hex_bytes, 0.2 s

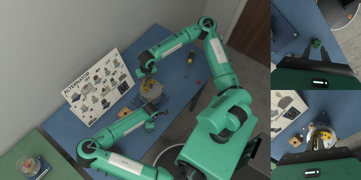R 38 1116 704, 0 100 0, 92 0 38, 13. L 52 1247 477, 0 100 0, 6 0 -100, 36. Camera 1306, -2 87 50, 100 2 0

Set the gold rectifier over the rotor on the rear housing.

7F680682E800800800FFF800800800800800800AD5
